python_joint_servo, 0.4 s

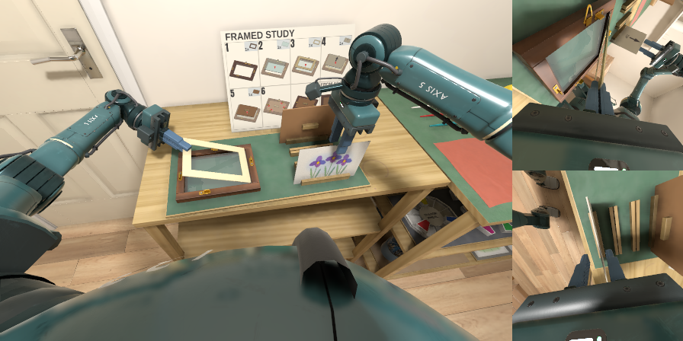R joints 79 21 -75 81 -102 99 -56, 517 -85 152, 0 0 -100, 92 39 0, 30. L joints 44 44 -37 51 -58 105 -1, 470 293 97, -22 -91 -35, 13 -38 92, 1. Torso joints 396. Base. Head 13 51. Camera 103 17 518, 61 14 -78, 22 -97 0
right.servo_j([1.371, 0.372, -1.304, 1.415, -1.786, 1.733, -0.973])
right.gripper.move(0.030)
left.servo_j([0.775, 0.771, -0.650, 0.892, -1.007, 1.840, -0.023])
left.gripper.move(0.001)
torso.move(0.396)
base.move(0.000, 0.000, 0.000)
head.move(0.226, 0.888)

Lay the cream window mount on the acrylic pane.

right.servo_j([1.345, 0.374, -1.319, 1.413, -1.806, 1.702, -0.978])
left.servo_j([0.780, 0.749, -0.659, 0.842, -1.009, 1.856, -0.041])
left.gripper.move(0.000)
